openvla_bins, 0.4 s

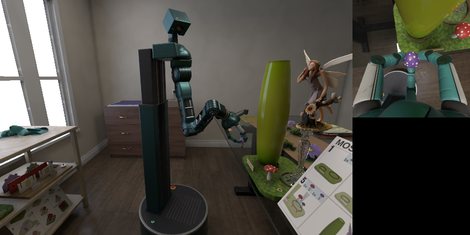R 344 116 878, 54 84 7, -60 44 -66, 25, tips 0 -23 152, 22 13 152, -12 7 152. Base. Camera 458, -2 -97 -24

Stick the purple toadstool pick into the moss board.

121 139 54 129 156 134 18 128 128 128 128 128 128 128 129 128 128 128 128
